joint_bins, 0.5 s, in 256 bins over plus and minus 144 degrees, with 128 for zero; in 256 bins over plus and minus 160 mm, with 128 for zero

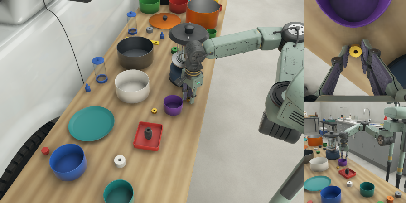R joints 69 104 -91 125 -79 81 -25, 617 -45 22, 0 0 -100, 98 -19 0, 24. Torso joints 614. Base. Camera 108 636 847, 52 -47 -71, -68 -74 -1

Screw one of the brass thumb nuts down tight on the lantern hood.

128 128 128 128 128 128 128 34 128 128 128 128
